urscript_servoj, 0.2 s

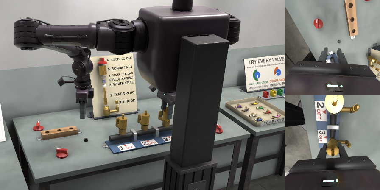R joints 86 28 -124 127 -62 -24 -93, 264 -104 108, 0 0 -100, 99 12 0, 35. L joints 98 76 -124 132 -68 -16 -150, 301 284 155, 0 0 -100, 93 -38 0, 32. Torso joints 845. Base. Camera -1121 742 896, 82 -42 -40, -43 -90 6
servoj([1.5035, 0.4953, -2.1620, 2.2156, -1.0823, -0.4134, -1.6289]) # right
rq_move(174) # right
servoj([1.7022, 1.3202, -2.1721, 2.2987, -1.1821, -0.2842, -2.6161]) # left
rq_move(181) # left
set_torso([0.845])
set_base([0.000, 0.000, 0.0000])

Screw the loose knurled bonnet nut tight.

servoj([1.4531, 0.5234, -2.1147, 2.2086, -1.1244, -0.4340, -1.1695]) # right
rq_move(186) # right
servoj([1.6996, 1.3186, -2.1737, 2.2980, -1.1788, -0.2874, -2.6164]) # left
set_torso([0.846])
set_base([0.000, 0.000, -0.0002])
